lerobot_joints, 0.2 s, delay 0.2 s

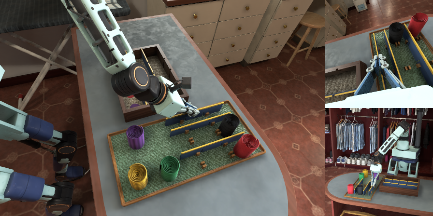R joints -21 58 -40 104 127 41 63, 696 -56 58, 68 11 -72, 15 -99 0, 2. Torso joints 373. Base. Camera 507 -398 567, 14 58 -80, 98 -19 3
{"j1.pos": -20.6, "j2.pos": 58.5, "j3.pos": -40.4, "j4.pos": 104.1, "j5.pos": 127.0, "j6.pos": 40.9, "j7.pos": 62.5, "grip.pos": 2, "t1.pos": 372.6, "forward.pos": 0.0, "left.pos": 0.0, "turn_left.pos": 0.0}

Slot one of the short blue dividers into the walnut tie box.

{"j1.pos": -21.0, "j2.pos": 56.3, "j3.pos": -41.0, "j4.pos": 104.7, "j5.pos": 124.6, "j6.pos": 40.3, "j7.pos": 64.1, "grip.pos": 0, "t1.pos": 373.1, "forward.pos": -0.1, "left.pos": 0.1, "turn_left.pos": 0.0}
